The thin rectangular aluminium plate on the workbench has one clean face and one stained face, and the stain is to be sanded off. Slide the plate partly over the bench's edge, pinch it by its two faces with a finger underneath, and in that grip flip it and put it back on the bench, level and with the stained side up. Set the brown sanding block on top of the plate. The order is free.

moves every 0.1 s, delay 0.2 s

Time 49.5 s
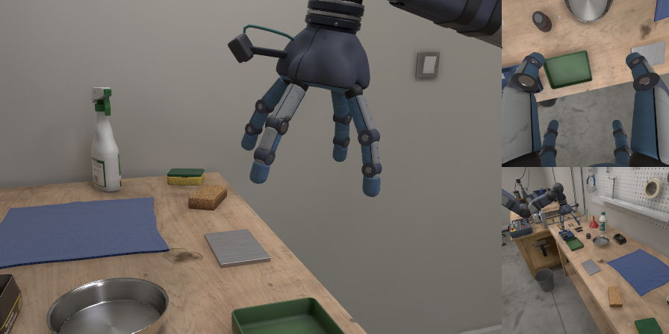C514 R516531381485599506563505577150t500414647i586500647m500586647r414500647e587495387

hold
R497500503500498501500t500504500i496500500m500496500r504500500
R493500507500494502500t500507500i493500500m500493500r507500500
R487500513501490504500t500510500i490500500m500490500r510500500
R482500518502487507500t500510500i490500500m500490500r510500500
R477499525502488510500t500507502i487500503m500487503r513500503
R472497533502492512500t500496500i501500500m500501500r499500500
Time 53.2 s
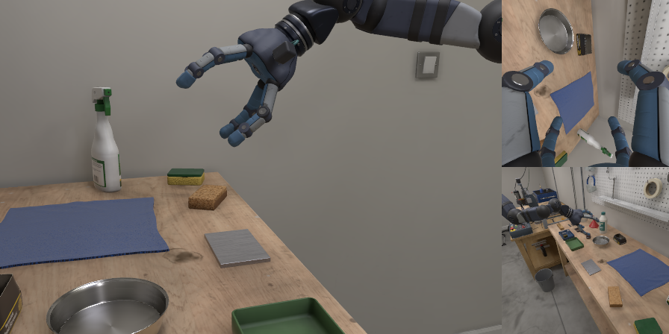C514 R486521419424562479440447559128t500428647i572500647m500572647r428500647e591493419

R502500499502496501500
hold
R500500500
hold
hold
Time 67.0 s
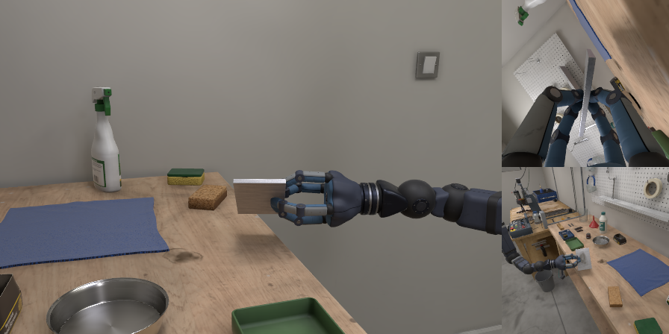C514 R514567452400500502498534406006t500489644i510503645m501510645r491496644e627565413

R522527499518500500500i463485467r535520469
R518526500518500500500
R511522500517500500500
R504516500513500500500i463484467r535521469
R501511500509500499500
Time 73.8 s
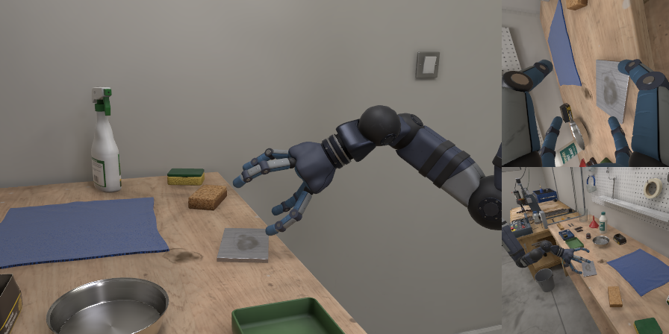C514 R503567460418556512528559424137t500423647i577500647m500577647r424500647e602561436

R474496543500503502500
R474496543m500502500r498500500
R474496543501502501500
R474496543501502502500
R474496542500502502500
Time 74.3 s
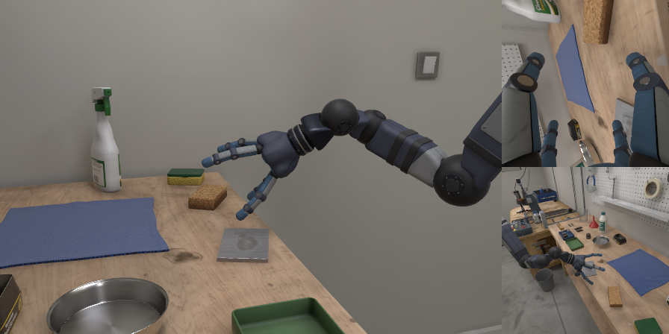C514 R486565486417553515524560424150t500414647i586500647m500586647r414500647e591554448

R473496543500503501500
R474496542501503501500
R476497539
R480497534501502501500
R483497527
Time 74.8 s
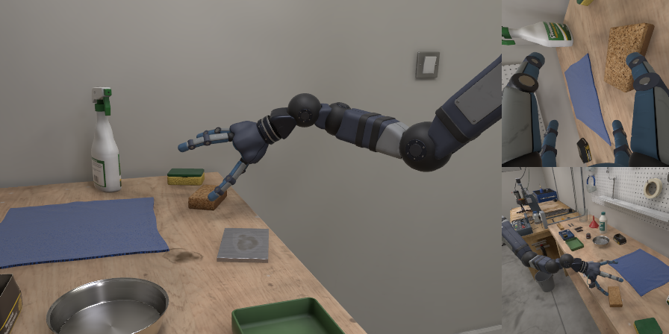C514 R472563509416551518520561423150t500414647i586500647m500586647r414500647e579540461

R489499517500501501500
R493499511
hold
R499500501
hold
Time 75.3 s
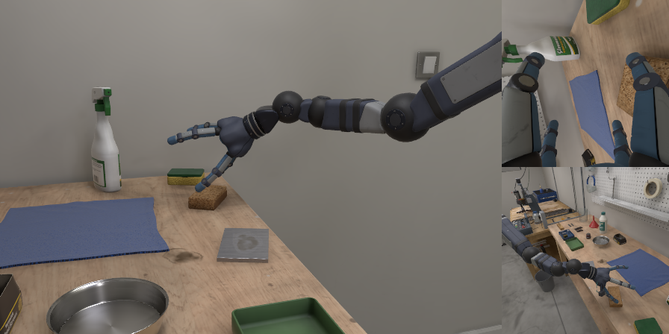C514 R468562516416550519519561423150t500414647i586500647m500586647r414500647e574531467

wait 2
Rt500495498i505500498m500505498r495500498
Rt500486491i514500492m500514492r486500492
Rt500478485i523500486m500523486r477500486
Rt500477483i524500484m500524484r477500484
Rt500486488r483500488
hold
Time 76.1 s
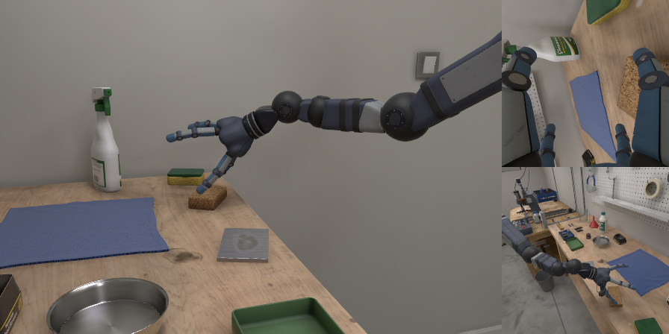C514 R468562516416550520519561423150t500393633i606500635m500606635r394500635e574531467

Rm500503497
hold
Rt500502501i498500501m500498501r502500501
R500504502t500505504i494500503m500494503r506500503
R501510504t500508507i491500505m500491505r510500505
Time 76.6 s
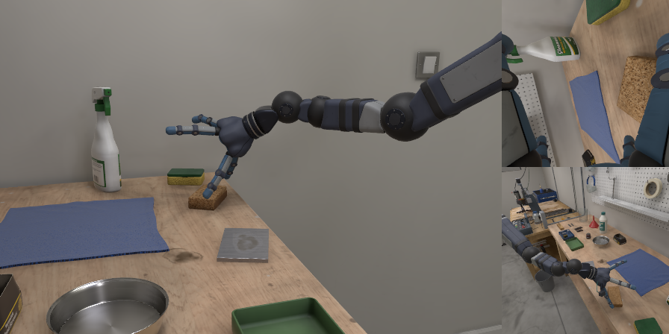C514 R468562516416550520519561423150t500388627i614500629m500614629r386500629e574531467

R501516504t500505505i494500503m500494504r511500507
R501519503500499500500t500505504i495500503m500495503r505500503
R500516501i499500501m500499501r501500501
R500510501t500504502i494500503m500495503r504500502
R500505500t500501501i499500501m500499500r502500502
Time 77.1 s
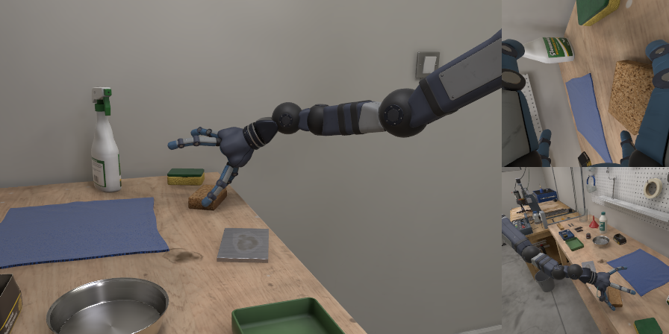C514 R468570518415550519519561423150t500396634i604500635m500604635r397500636e573528468

Rt500502502i498500502m500497502r502500501
Rt500501501i496500502m500498501r504500502
Rt500500501i499500501m500499501r502500501
Rt500503503i496500503m500496503r504500504
Rt500506505i494500505m500493505r507500505
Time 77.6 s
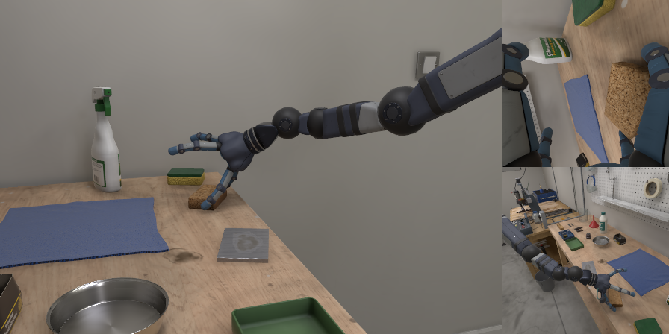C514 R468571518416550519519561423150t500398636i600500637m500601637r401500638e573528468

Rt500510507i490500507m500490507r510500507
Rt500511506i489500507m500489507r512500506
Rt500511506i488500506m500488506r507500504
Rt500509503i493500503m501494503r506500502
Rt500506502i493501503m502494503
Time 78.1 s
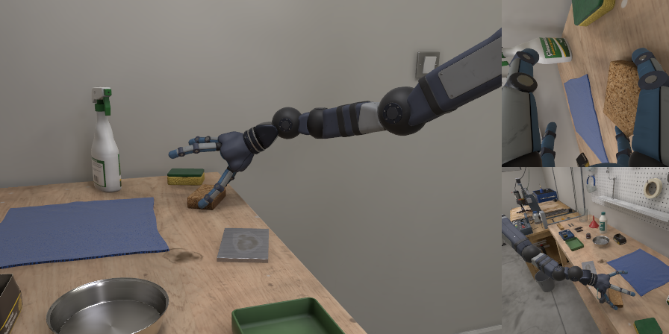C514 R468571518416550519519561423150t500413646i590498645m498590644r413500646e573528468

Rt500499500r503500501
R500500500t500498500i495503502r502500500
Rt500501500m502494502
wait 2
Rm503497502
hold
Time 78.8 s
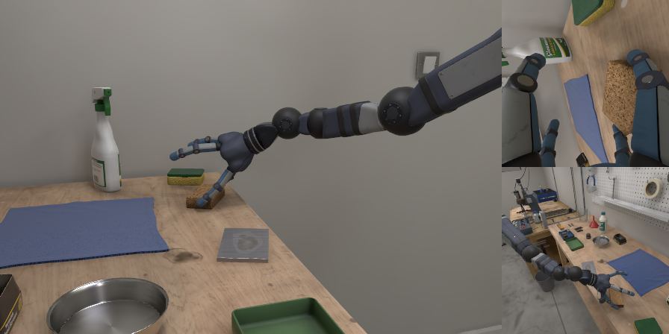C514 R468571518416550519519561423150t500417647i588497645m497588645r417500647e573528468

hold
Ri501503500m503494502
Rm503493502
Rt500502501i496503502r504500502
Rt500506502i489503504m503491504r509500503
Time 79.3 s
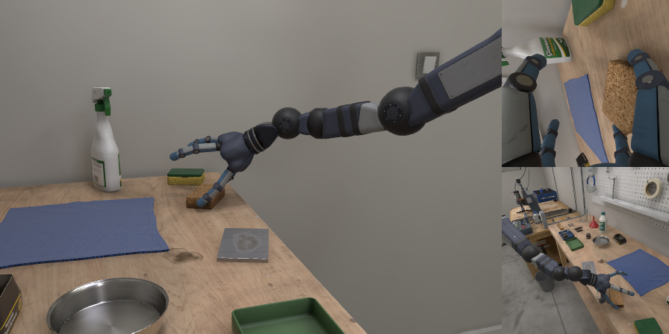C514 R468571518416550519519561423150t500417647i591497644m497587645r417500647e573528468

Ri488503505m503491504r509500503
Ri489503504
Rt500502500
R500496500m504492503r502500500
R500491500t500494498i496504501m504497500r491500497
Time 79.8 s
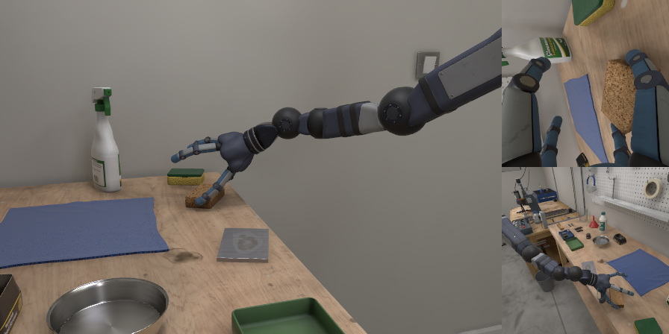C514 R468571518416550519519561423146t500423649i586496646m496585646r426500650e573528468

R500485500i496504501
R500482500i495505501
R500485501i495506502m506495502
R500490500i495506502m506495502
Ri495505502m506494502
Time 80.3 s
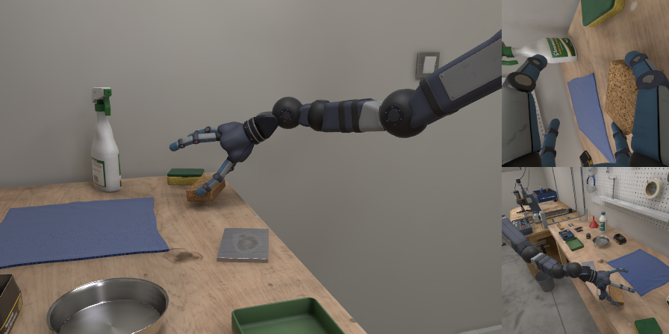C514 R468564518416550519519561423150t500417647i585498646m497586645r418500647e574529468

R500499500i494505502m506493502
Ri493505502
Ri492505502m506492503
hold
Ri492505503m506491503
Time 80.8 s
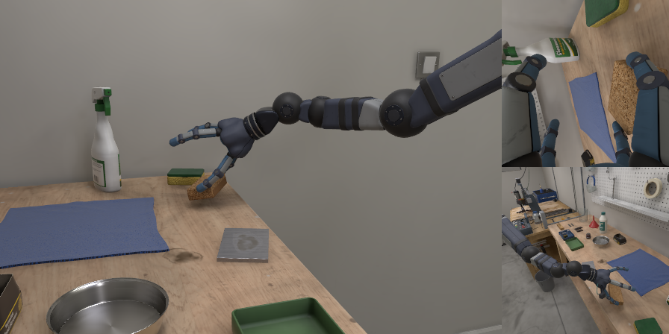C514 R468563518416550519519561423150t500417647i585499645m499586645r418500647e574529468

Ri491506503m506490503
R502500495m506489504
R504500488500499500500m507489504
R508500475500497500500i490506504m507489504
R512499463500496500500i489507504m507488504
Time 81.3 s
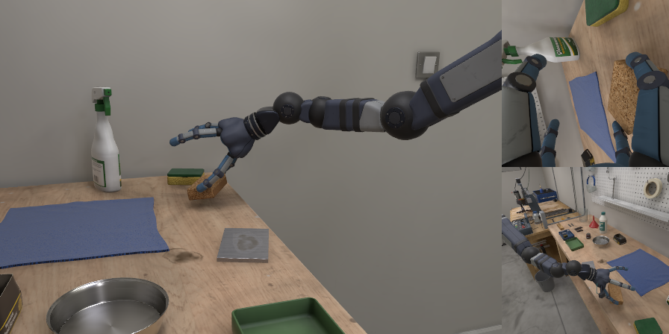C514 R469563515415550518520561423150t500417647i586499645m499586646r418500647e575532466

R516500454500496499500i488507504
R517500450500495500500m508487503
R517500448500495500500i487507504
R517500448500495499500m508487503
R516499447499494500500i486508504m508487503
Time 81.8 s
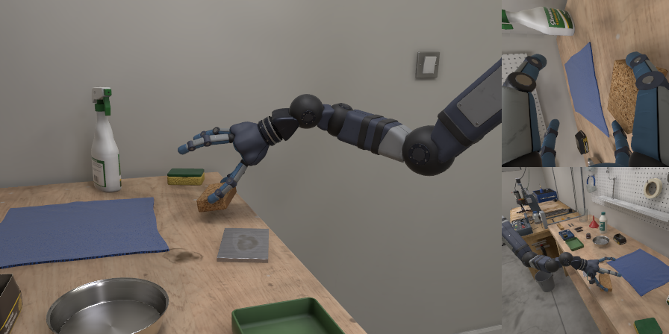C514 R478563491415551512526561425150t500417647i586499646m499585646r418500647e584548454

R517499448499494500500
R517500448500494499500i485508504m509486503
R516500449500494499500
R514502457499495500500i484509504
R510505467499496500500m510486504
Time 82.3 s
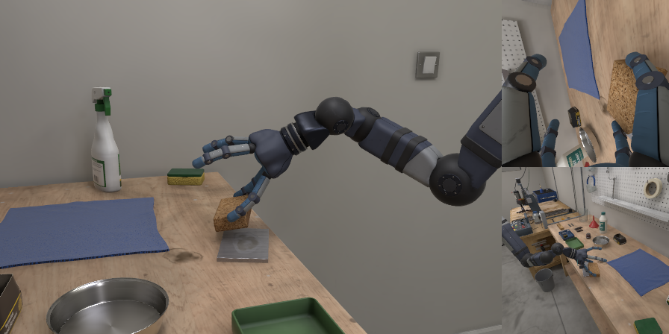C514 R488562459414551503534561429150t500417647i585499646m499584646r418500647e592556442

R506510480m510485504
R502515491i484510504
R501516497m511484504
R500513499i484510504m511483504
R500508500i484511504
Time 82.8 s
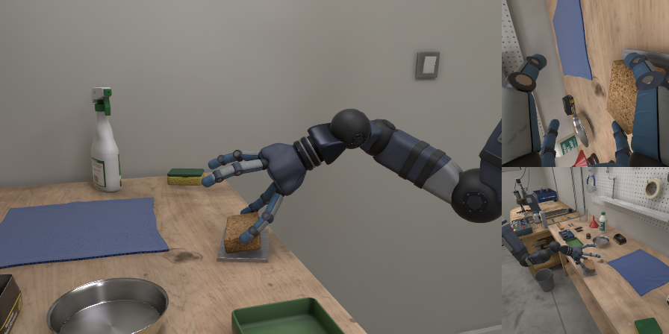C514 R491568452414552500536560429150t500417647i584499646m499585646r418500647e598560435

Ri483511504m513484504
Ri484512504m514485504
Ri484513504m515486504
Rt500499500i485514504m516487504r499500500
R497502500t500495499i489514504m516491504r495500499
R493501500t500492497i494515502m517496501r492500497
R492501500t500490495i499514500m517501499r490500495
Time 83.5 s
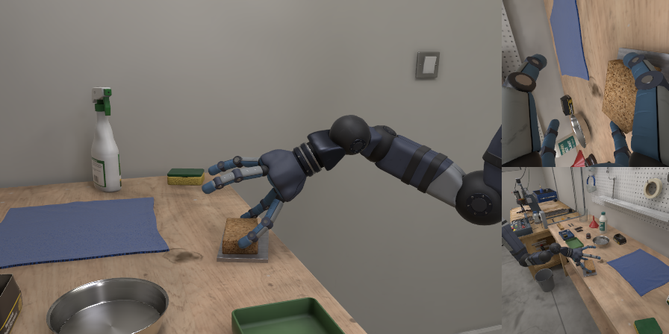C514 R491569452414552500537560429150t500417647i583498646m497583647r417500647e598560435

R494501500t500489494i504513497m516506496r489500494
R497501500t500490494i507511495m514509494r490500494
R499501500i507509494m512508493
R501501500i506507495m509507494r496500497
R502500500i505504496m508506494
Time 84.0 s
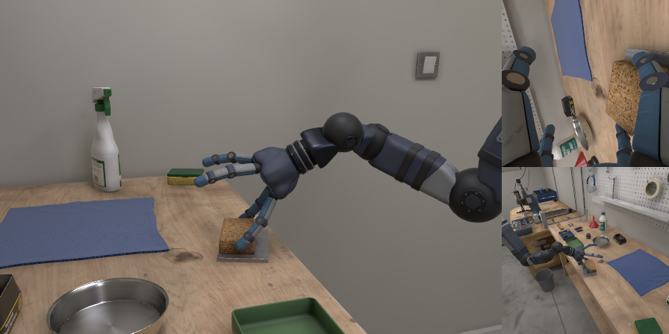C514 R487568452414552500536560429150t500401639i594506641m506595641r402500639e595559435

R502497500i504501497m505505496
R501494500i503499498m502503497
R500491500i501498499m499502499
R500488501i500495501m495500501
R501481501500502501500i500493501m492499502
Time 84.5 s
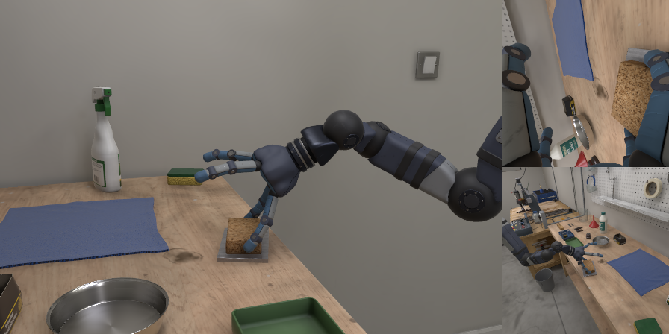C514 R488566452414552500536560429150t500399638i600508636m512601635r400500638e595559436

R502472500501504502500m492498502
R503465499501508503500i499496501m492498502
R504463499500512504500
R505467498500512504500
R504472499501510503500
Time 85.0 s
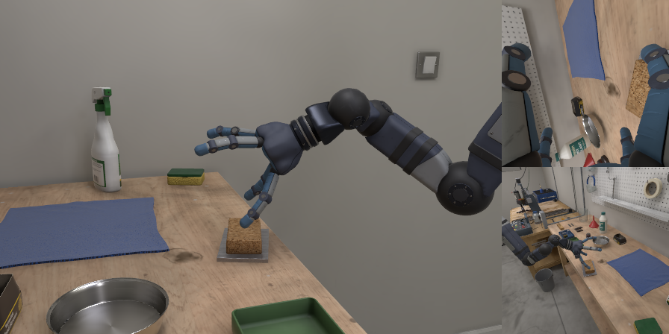C514 R489552452413548509527562427150t500400638i600500638m501600637r400500638e590557437

R503480500501507503500
R502488500500504502500
R502495500
hold
R500499500
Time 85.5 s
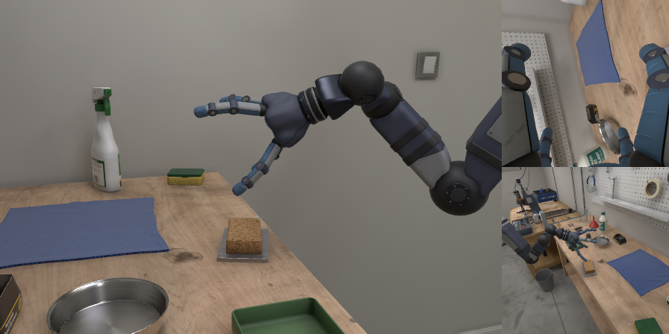C514 R491540452413544521514563424150t500400638i600500638m500600638r400500638e588556435

hold
hold
hold
hold
hold
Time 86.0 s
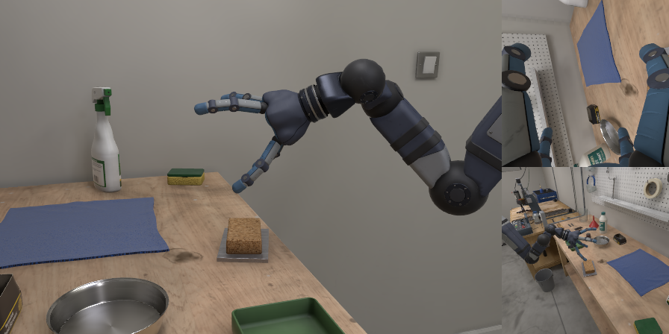C514 R491540452413544521513564424150t500400638i600500638m500600638r400500638e588556435

hold
hold
hold
hold
hold
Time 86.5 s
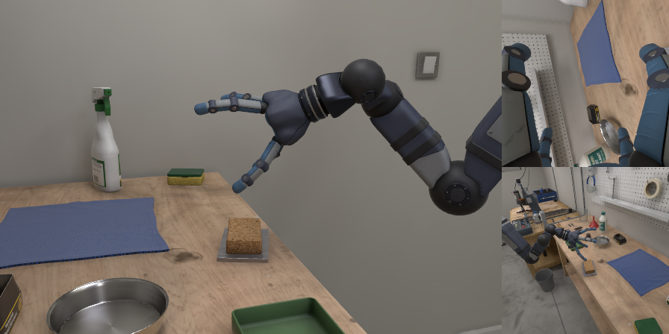C514 R491540452413544521513564424150t500400638i600500638m500600638r400500638e588556435

done
